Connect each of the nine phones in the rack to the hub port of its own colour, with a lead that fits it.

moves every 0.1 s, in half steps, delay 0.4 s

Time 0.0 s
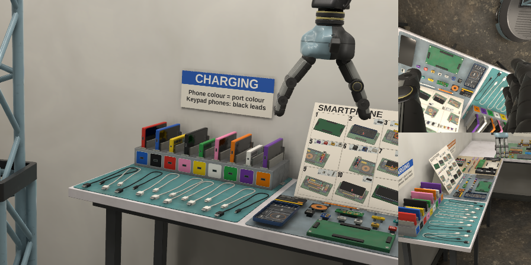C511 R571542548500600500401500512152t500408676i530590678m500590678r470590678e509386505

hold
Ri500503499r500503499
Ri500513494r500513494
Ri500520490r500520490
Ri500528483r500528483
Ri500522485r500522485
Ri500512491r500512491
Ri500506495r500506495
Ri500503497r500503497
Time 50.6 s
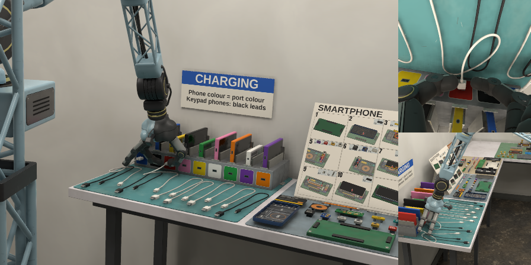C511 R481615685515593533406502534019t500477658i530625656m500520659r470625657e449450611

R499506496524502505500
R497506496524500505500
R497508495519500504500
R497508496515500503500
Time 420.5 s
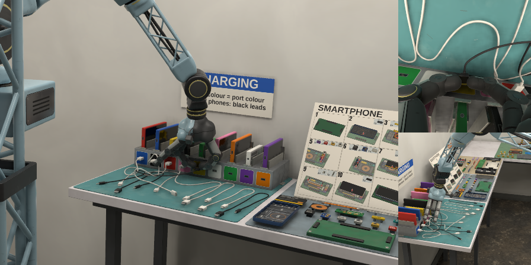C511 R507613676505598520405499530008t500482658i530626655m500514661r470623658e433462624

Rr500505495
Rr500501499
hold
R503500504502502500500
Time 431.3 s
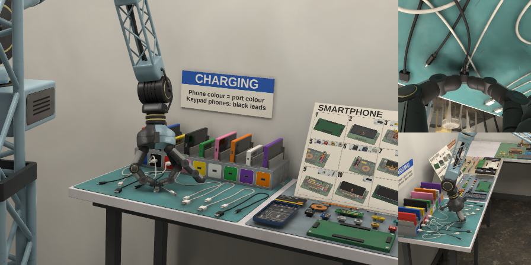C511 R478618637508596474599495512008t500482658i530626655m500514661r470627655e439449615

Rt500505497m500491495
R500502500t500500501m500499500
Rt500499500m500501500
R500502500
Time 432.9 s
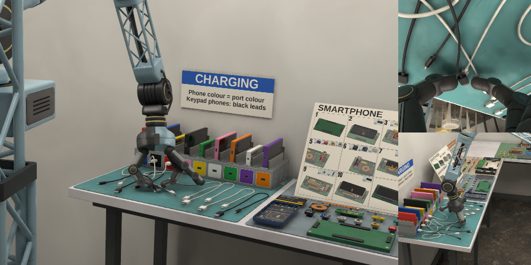C511 R478619637508596474599495512021t500477657i530625656m500521660r470625656e439450615

hold
hold
hold
hold
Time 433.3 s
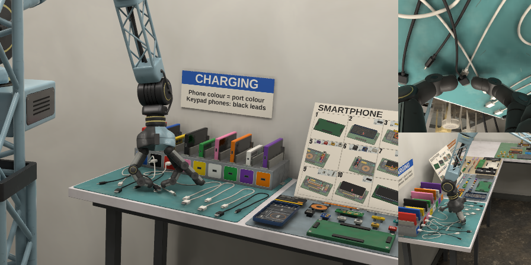C511 R478619637508596474599495512021t500477657i530625657m500521660r470625657e439450615

hold
hold
hold
hold
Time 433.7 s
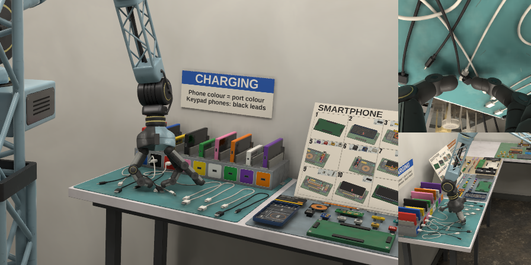C511 R478619637508596474599495512021t500477657i530625657m500521660r470625657e439450615

hold
hold
hold
hold
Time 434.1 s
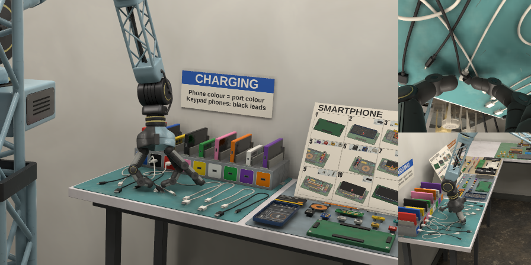C511 R478619637508596474599495512021t500477657i530625657m500521660r470625657e439450615

hold
hold
hold
hold
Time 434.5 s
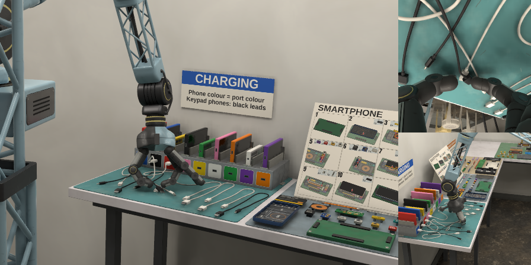C511 R478619637508596474599495512021t500477657i530625657m500521660r470625657e439450615

hold
hold
hold
hold
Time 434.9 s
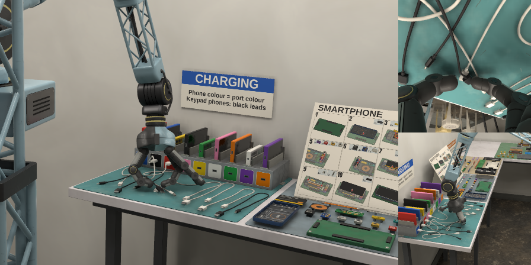C511 R478619637508596474599495512021t500477657i530625657m500521660r470625657e439450615

hold
hold
hold
hold
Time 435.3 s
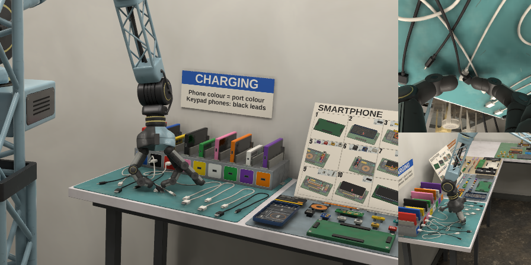C511 R478619637508596474599495512021t500477657i530625657m500521660r470625657e439450615

hold
hold
hold
hold
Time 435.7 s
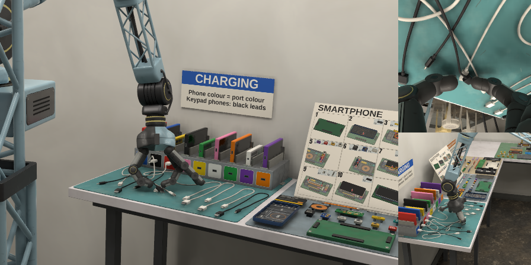C511 R478619637508596474599495512021t500477657i530625657m500521660r470625657e439450615

hold
hold
hold
hold
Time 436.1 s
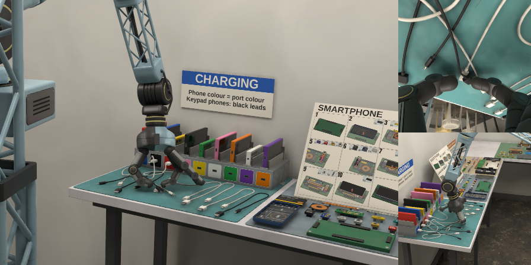C511 R478619637508596474599495512021t500477657i530625657m500521660r470625657e439450615

hold
hold
hold
hold
